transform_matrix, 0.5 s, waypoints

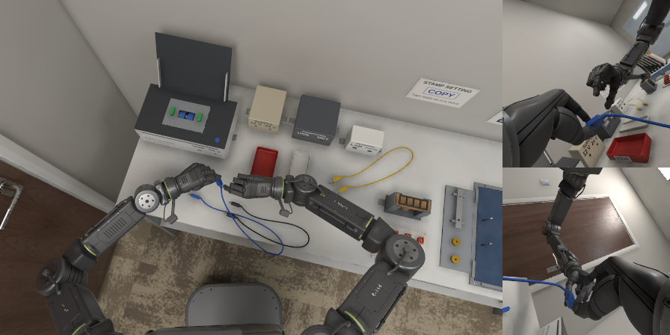R 482 -35 178, 38 78 -49, -31 61 73, 19, tips 13 17 104, 13 61 105, 5 36 62, -8 34 55, -18 33 50. L 512 9 159, 27 -69 -67, -28 61 -74, 0, tips 12 -30 104, 13 -47 106, 5 -38 53, -8 -36 47, -18 -35 43. Base. Camera 218 -74 1159, 31 -2 -95, -4 -100 1
right matrix: -0.868 -0.314 0.384 0.482 0.126 0.608 0.784 -0.035 -0.479 0.729 -0.489 0.178; gripper: 0.019; thumb: 0.013 0.017 0.104; index: 0.013 0.061 0.105; middle: 0.005 0.036 0.062; ring: -0.008 0.034 0.055; little: -0.018 0.033 0.050
left matrix: -0.921 -0.283 0.269 0.512 -0.389 0.607 -0.693 0.009 0.033 -0.743 -0.668 0.159; gripper: 0.000; thumb: 0.012 -0.030 0.104; index: 0.013 -0.047 0.106; middle: 0.005 -0.038 0.053; ring: -0.008 -0.036 0.047; little: -0.018 -0.035 0.043
base: 0.000 0.000 0.000

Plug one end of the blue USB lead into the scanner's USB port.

right matrix: -0.871 -0.296 0.393 0.487 0.147 0.605 0.782 -0.023 -0.470 0.739 -0.483 0.172; little: -0.017 0.033 0.050
left matrix: -0.921 -0.283 0.269 0.512 -0.389 0.607 -0.693 0.009 0.033 -0.743 -0.669 0.160; thumb: 0.014 -0.048 0.097; index: 0.018 -0.027 0.098; ring: -0.009 -0.036 0.046; little: -0.018 -0.034 0.043
